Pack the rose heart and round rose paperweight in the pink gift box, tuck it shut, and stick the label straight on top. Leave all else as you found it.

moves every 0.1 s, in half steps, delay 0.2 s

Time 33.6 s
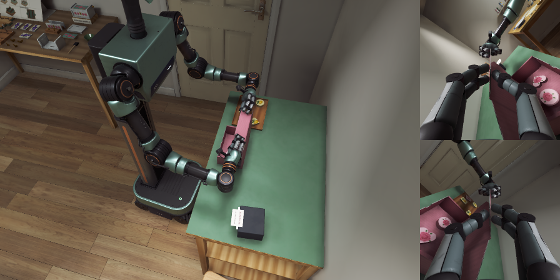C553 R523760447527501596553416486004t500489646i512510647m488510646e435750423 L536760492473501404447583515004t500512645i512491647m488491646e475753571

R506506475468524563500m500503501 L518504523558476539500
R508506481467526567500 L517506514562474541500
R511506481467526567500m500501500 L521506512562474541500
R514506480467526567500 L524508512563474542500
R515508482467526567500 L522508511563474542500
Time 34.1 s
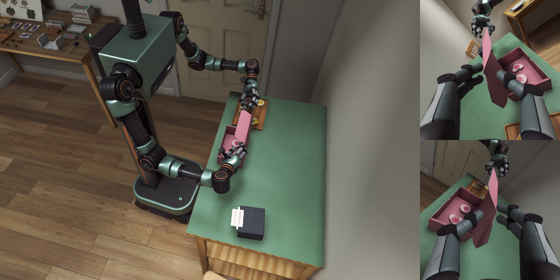C553 R523762436534533588581443490023t500479646i512519647m488519647e431749417 L541762502484533407425558533023t500521645i512480647m488481646e476750583

R514508483468526566500 L520508509562474541500
R510506485471524558500 L518506510555476536500
R508506489475520549500 L514504508545482529500
R505502493484512533500 L507502505531488519500
hold
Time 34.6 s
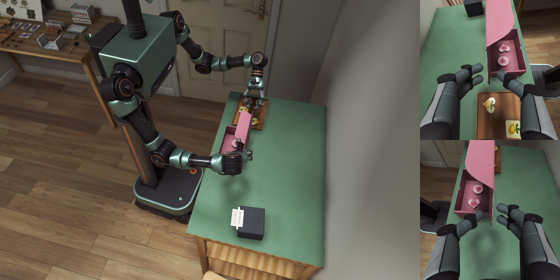C553 R527766431521572566597492478023t500479646i512520647m488520646e444745421 L548766505483572432405508532024t500521645i512480647m488480646e486748572

hold
R494498501
hold
hold
hold
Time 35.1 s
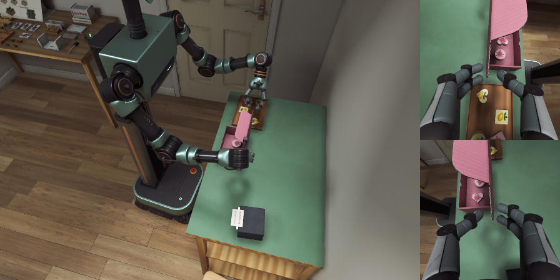C553 R528766430513579560596505473023t500479646i512520647m488520646e449743423 L549767506480579442404496527024t500521645i512480647m488480646e490747566

R500500500 L501500496
hold
L498498499
hold
R497498500
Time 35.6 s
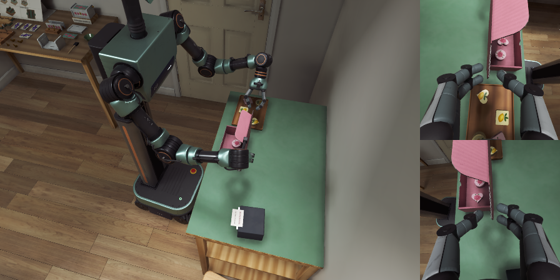C553 R528767429513579560596504473023t500479646i512520647m488520646e449743423 L549767505480579442404496527024t500521645i512480647m488480646e490747565

R498504503498500496500t500505500i500495500m500496500 L495502497500500497500t500495500i500506500m500504500
R498516513495500489500 L490516486497500490500
R499526522496500485500t500505500i500495500m500496500 L486526478496500485500t500495500i500506500m500504500
R501528523t500505500i500495500m500496500 L489526478t500495500i500506499m500504500
R501520516t500505500i500495500m500496500 L493518483t500495500i500506500m500504500
R501510508t500505500i500495500m500496500 L497512490t500495500i500505500m500504500
